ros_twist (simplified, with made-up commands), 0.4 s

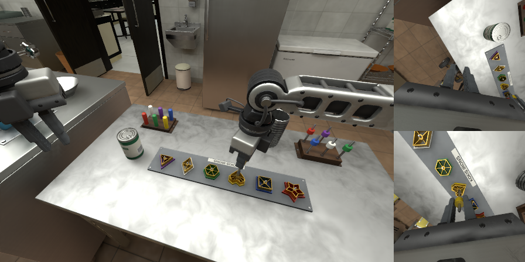R 386 -105 102, 0 0 -100, 83 -56 0, 19. L 315 285 233, 0 0 -100, 59 -81 0, 20. Base. Head 3 43. Camera 123 4 450, 73 4 -68, 5 -100 0

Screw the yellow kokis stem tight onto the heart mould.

right_twist: {linear: {x: 0.000, y: 0.000, z: 0.000}, angular: {x: 0.00, y: 0.00, z: -2.05}}
right_gripper: {position: 0.014}
left_twist: {linear: {x: 0.000, y: 0.000, z: 0.000}, angular: {x: 0.00, y: 0.00, z: 0.00}}
left_gripper: {position: 0.020}
cmd_vel: {linear: {x: 0.000, y: 0.000}, angular: {z: 0.000}}
head: {pan: 0.00, tilt: 0.00}
